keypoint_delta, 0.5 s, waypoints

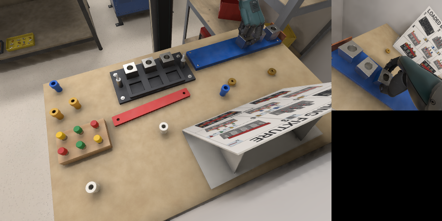R 325 479 583, 0 100 -1, 47 -1 -88, 41, tips 15 19 124, 24 75 125, 6 75 125, -10 40 66, -21 39 59. Base. Camera 1386, 0 89 46, 100 0 0

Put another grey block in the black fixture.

R488459494508500483491500515t504540485i498478494m499479493r500500495l501501495 B500500500
